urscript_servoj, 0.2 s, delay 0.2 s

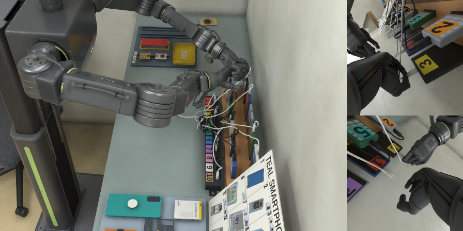R joints 90 16 -119 97 -18 -53 36, 621 49 235, 98 -12 -14, 12 99 0, 9, tips 14 24 90, 15 55 91, 5 36 63, -8 34 56, -18 33 50. L joints 46 50 -63 95 17 -7 -35, 643 176 187, 97 5 -25, -5 100 -1, 0, tips 13 -35 91, 16 -45 92, 6 -37 54, -8 -34 49, -18 -33 44. Torso joints 791. Base. Camera 492 -991 1109, -7 70 -71, 99 11 0
servoj([1.5678, 0.2822, -2.0803, 1.6866, -0.3221, -0.9295, 0.6337]) # right
rq_move(228) # right
set_thumb([0.014, 0.024, 0.090]) # right
set_index([0.015, 0.055, 0.091]) # right
set_middle([0.005, 0.036, 0.063]) # right
set_ring([-0.008, 0.034, 0.056]) # right
set_little([-0.018, 0.033, 0.050]) # right
servoj([0.7996, 0.8778, -1.1025, 1.6600, 0.3000, -0.1155, -0.6077]) # left
rq_move(255) # left
set_thumb([0.013, -0.035, 0.091]) # left
set_index([0.016, -0.045, 0.092]) # left
set_middle([0.006, -0.037, 0.054]) # left
set_ring([-0.008, -0.034, 0.049]) # left
set_little([-0.018, -0.033, 0.044]) # left
set_torso([0.791])
set_base([0.000, 0.000, 0.0000])

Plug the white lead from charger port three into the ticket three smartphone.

servoj([1.5692, 0.2796, -2.0795, 1.6799, -0.3181, -0.9235, 0.6337]) # right
set_thumb([0.014, 0.024, 0.091]) # right
set_index([0.014, 0.054, 0.091]) # right
set_middle([0.005, 0.037, 0.062]) # right
set_ring([-0.008, 0.034, 0.055]) # right
set_little([-0.018, 0.033, 0.049]) # right
servoj([0.8100, 0.8790, -1.1186, 1.6580, 0.3060, -0.1263, -0.6062]) # left
rq_move(254) # left
set_thumb([0.020, -0.059, 0.067]) # left
set_index([0.023, -0.019, 0.067]) # left
set_middle([0.006, -0.038, 0.052]) # left
set_ring([-0.009, -0.036, 0.047]) # left
set_little([-0.018, -0.035, 0.043]) # left
set_torso([0.790])
set_base([0.000, 0.000, 0.0001])
